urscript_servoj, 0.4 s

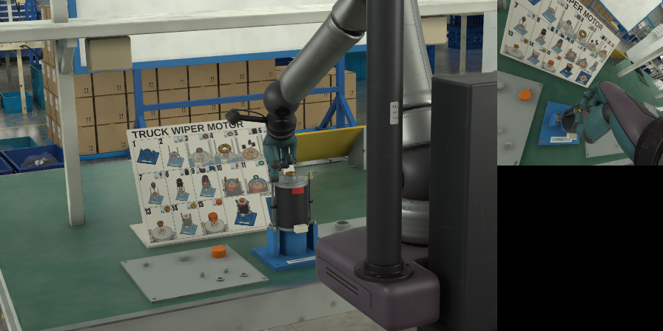R joints 5 25 21 109 -67 30 87, 561 62 180, 1 -1 -100, 94 -34 1, 6, tips 17 32 106, 18 63 108, 7 43 73, -10 41 65, -21 39 59. Torso joints 695. Base. Camera -1074 771 662, 90 -36 -24, -38 -93 -3
servoj([0.0793, 0.4349, 0.3627, 1.9095, -1.1701, 0.5236, 1.5159])
rq_move(239)
set_thumb([0.017, 0.032, 0.106])
set_index([0.018, 0.063, 0.108])
set_middle([0.007, 0.043, 0.073])
set_ring([-0.010, 0.041, 0.065])
set_little([-0.021, 0.039, 0.059])
set_torso([0.695])
set_base([0.000, 0.000, 0.0000])

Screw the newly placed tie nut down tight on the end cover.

servoj([0.6202, 0.5478, 0.8249, 1.9186, -0.9540, 0.2758, 0.5812])
set_thumb([0.017, 0.032, 0.107])
set_index([0.018, 0.062, 0.108])
set_middle([0.006, 0.043, 0.074])
set_ring([-0.010, 0.040, 0.066])
